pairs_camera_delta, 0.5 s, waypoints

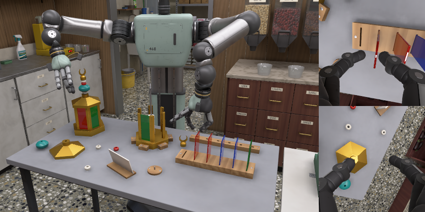R -375 -71 1192, 34 94 5, 12 1 -99, 53, tips 0 -36 145, 23 103 129, 0 35 147, -23 103 129. L 153 86 1142, -6 87 49, 92 24 -31, 20, tips 0 20 144, 23 -100 132, 0 -18 146, -23 -103 129. Base. Camera 1489, -2 -93 -36

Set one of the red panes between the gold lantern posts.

R: position x=-1 y=+1 z=+0 grip=+1 thumb thumb_x=+0 thumb_y=+0 thumb_z=+0 index index_x=+0 index_y=+0 index_z=+0 middle middle_x=+0 middle_y=+0 middle_z=+0 ring ring_x=+0 ring_y=+0 ring_z=+0 | L: position x=+2 y=+12 z=+3 rotation rx=+0.0 ry=-0.1 rz=+0.0 grip=-3 thumb thumb_x=+0 thumb_y=-2 thumb_z=+1 index index_x=+0 index_y=-3 index_z=-3 middle middle_x=+0 middle_y=+3 middle_z=+1 ring ring_x=+0 ring_y=+1 ring_z=+0 | base forward=+0 left=+0 turn_left=+0.0
